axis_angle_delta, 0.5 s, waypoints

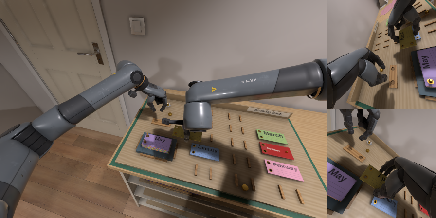R 489 -87 95, -1 0 -100, 97 -23 -2, 54, tips 16 12 124, 27 82 125, 6 82 124, -13 42 57. L 603 43 122, 0 0 -100, -28 96 0, 7, tips 17 -29 123, 25 -63 125, 6 -44 75, -13 -40 67. Base. Camera 133 3 557, 73 2 -68, 3 -100 0

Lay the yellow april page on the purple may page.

right position: -2.6 11.1 0.5; rotation: 0.58 0.53 0.62 0.1; gripper: 3.9; thumb: 0.1 0.9 0.0; index: 0.0 -0.5 0.0; middle: 0.0 -0.6 -0.1; ring: 0.0 0.0 0.0
left position: 0.0 0.0 0.0; gripper: 0.8; thumb: 0.0 0.1 0.0; index: 0.0 0.0 0.0; middle: 0.0 -0.1 -0.1; ring: 0.0 0.0 0.0
